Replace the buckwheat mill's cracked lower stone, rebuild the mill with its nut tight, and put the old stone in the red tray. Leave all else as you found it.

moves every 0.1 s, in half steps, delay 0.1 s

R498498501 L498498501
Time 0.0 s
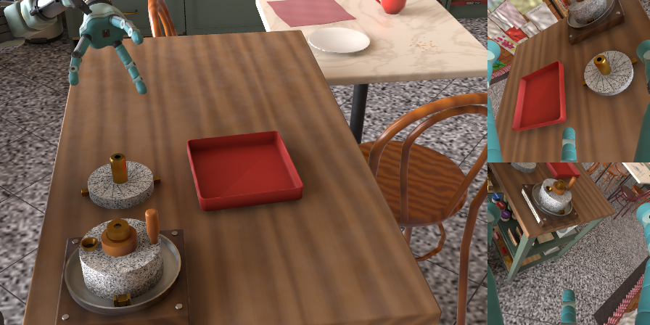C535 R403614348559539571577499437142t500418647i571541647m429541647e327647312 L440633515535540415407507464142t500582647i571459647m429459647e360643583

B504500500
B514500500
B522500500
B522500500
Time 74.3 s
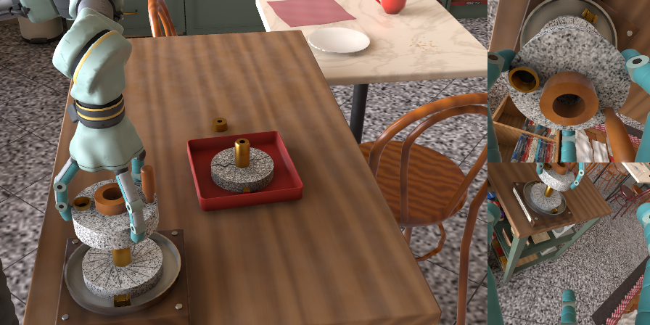C535 R411614347558539571577499437142t500418647i571541647m429541647e335647311 L453641422500600500540500592112t500565647i556468647m445468647e433583490

hold
L498500501
L498508501
L496514502
L496516502500502500500
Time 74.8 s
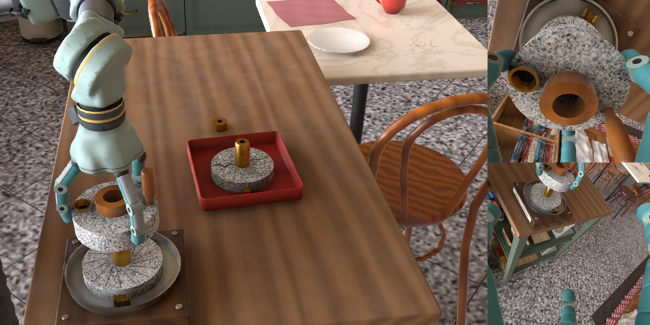C535 R411614347558539571577499437142t500418647i571541647m429541647e335647311 L454643422500600500540500592112t500565647i556468647m445468647e433584490

L497518504
L497518504
L496516502
L496514502
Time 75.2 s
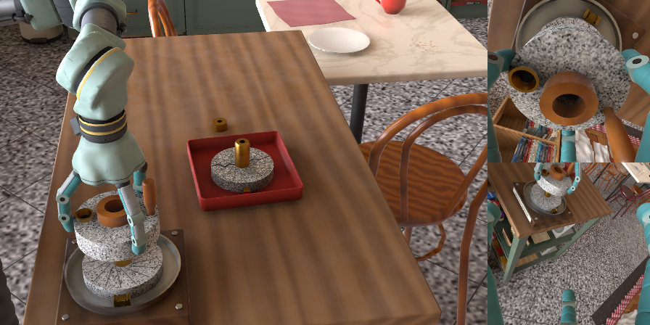C535 R411614347558539571577499437142t500418647i571541647m429541647e335647311 L454647422500600500540500592112t500565647i556468647m445468647e434587490

L496508502
hold
hold
hold
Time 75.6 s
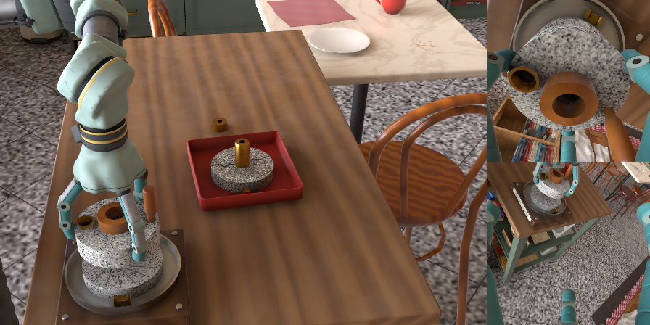C535 R411614347558539571577499437142t500418647i571541647m429541647e335647311 L453650422500600500540500592112t500564647i556468647m445468647e434589490

L497508504
L497526504
L497538504
L497540504
L499532503
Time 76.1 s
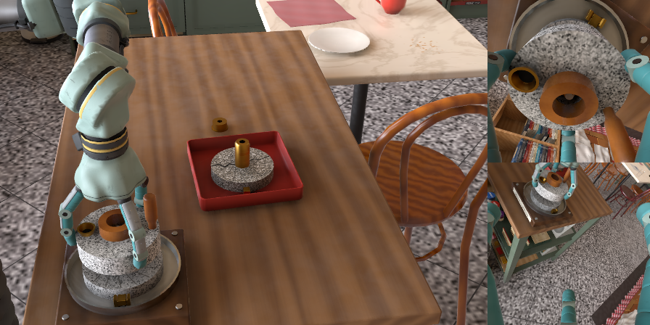C535 R411614347558539571577499437142t500418647i571541647m429541647e335647311 L453654422500600500540500592112t500564647i556468647m445468647e435592490

L496526502
L496512502
hold
hold
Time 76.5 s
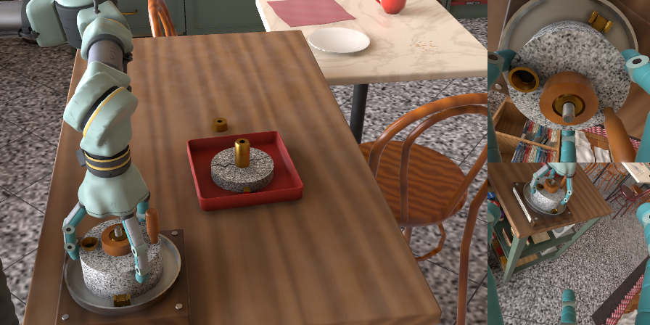C535 R411614347558539571577499437142t500418647i571541647m429541647e335647311 L454660422500600500540500592112t500565647i556468647m445468647e436597491

hold
L497500504t500473499i462522495m537519495
Lt500491501i487508501m513507501
Lt500501500i501500500m499500500
L497500504500498500500t500502500i502499500m498499500
Lt500503500i503499500m498498500
L497496504500500500500t500503500i503499500m497498500
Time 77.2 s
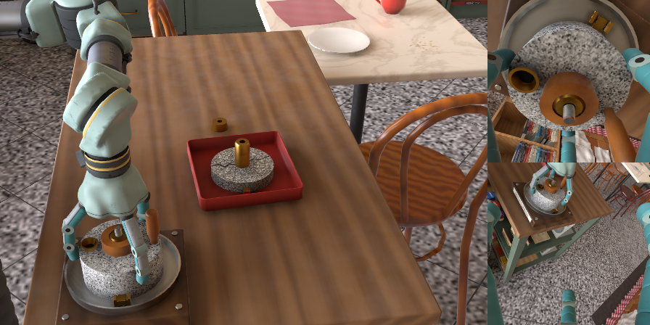C535 R411614347559539571577499437142t500418647i571541647m429541647e335647311 L453661422500600500540500592117t500567647i558466647m443467647e436597491

L499482503t500511499i510495500m490494500
L498462501t500509500i507496500m491495500
L498434501m495498500
L496416502t500501500
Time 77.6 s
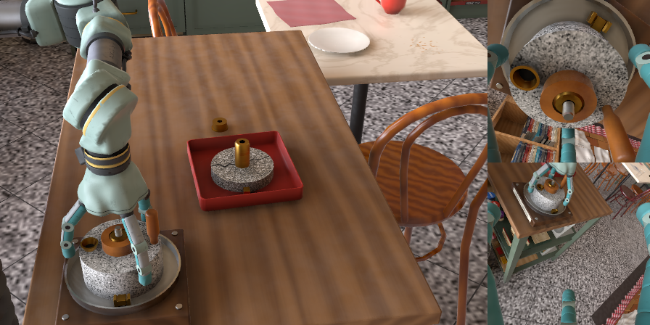C535 R411614347559539571577499437142t500418647i571541647m429541647e335647311 L454659422500600500540500592137t500576647i566462647m434461647e436595491

L497416504
L497432504
L499458503
hold
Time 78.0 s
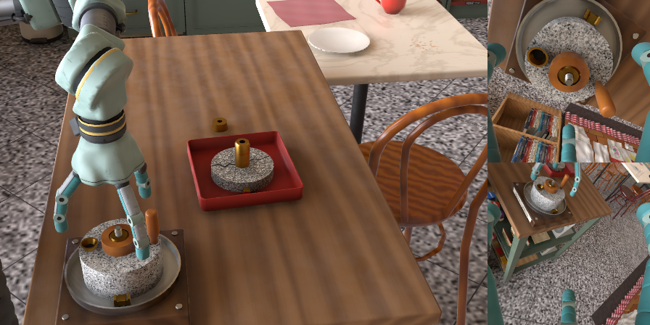C535 R411614347559539571577499437142t500418647i571541647m429541647e335647311 L453646422500600500540500592138t500577647i566462647m434462647e434587490

L498492501
hold
hold
hold
L497480504t500491500i493504500m506504500
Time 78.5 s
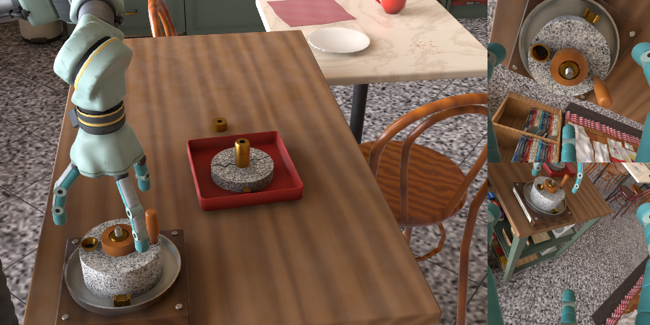C535 R411614347559539571577499437142t500418647i571541647m429541647e335647311 L453643422500600500540500592138t500577647i566462647m434462647e433585490

L499460507t500487500i490506500m510505500
L504432522i490506500m509505500
L509418547t500493500i490506500m509505500
L519436586t500496500i490506500m509505500
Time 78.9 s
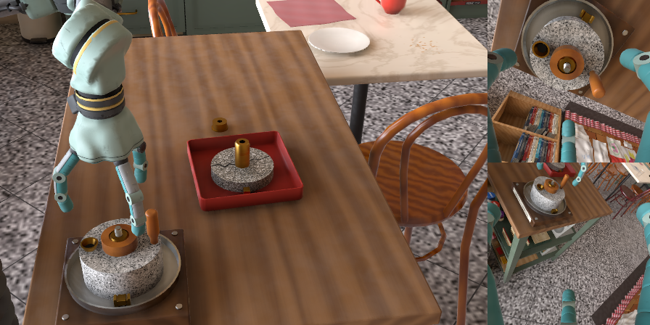C535 R411614347559539571577499437142t500418647i571541647m429541647e335647311 L454636424500600500540500592115t500565647i556468647m443467647e433582490

L529468621t500496500i490506500m509505500
L536504645t500495500i490506500m509505500
L538524653t500493500i490506500m509505500
L538534653t500492500i490506500m509506500
